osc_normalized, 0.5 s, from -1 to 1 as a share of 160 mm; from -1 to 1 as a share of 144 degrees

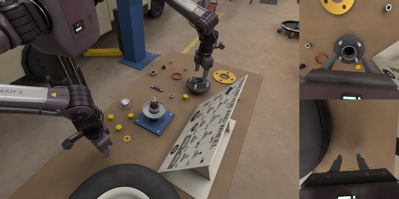R 337 -345 72, 0 0 -100, -92 40 0, 46. L 638 197 113, 0 0 -100, 51 -86 0, 80. Base. Camera 634 -582 664, -25 66 -71, 95 32 -4

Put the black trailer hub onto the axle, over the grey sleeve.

[0.000, 0.000, 0.000, 0.000, 0.000, 0.000, 0.16, 0.003, 0.003, -0.158, 0.000, 0.000, 0.000, -0.46, 0.000, 0.000, 0.000]
